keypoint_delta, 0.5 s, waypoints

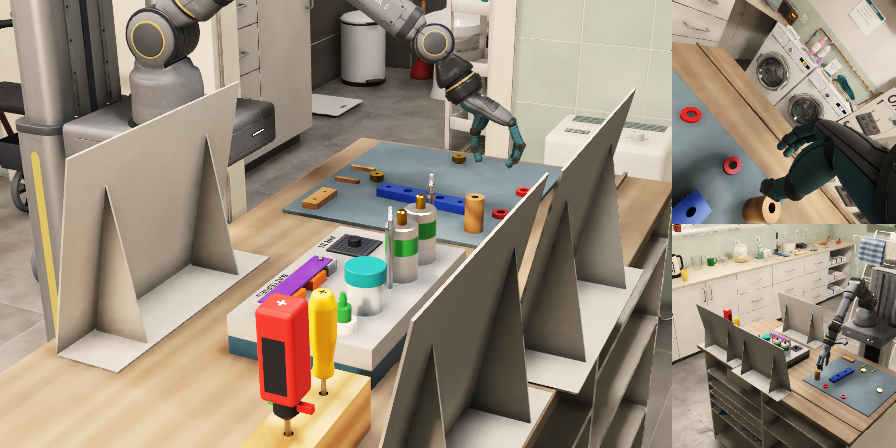R 257 565 1607, 0 100 0, 92 0 -38, 41, tips 13 13 105, 20 67 105, 5 66 105. Base. Camera 689, -1 39 92, 100 1 0

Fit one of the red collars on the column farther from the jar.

R576575624496500489503500510t500500500i500500500m500500500 B500500500
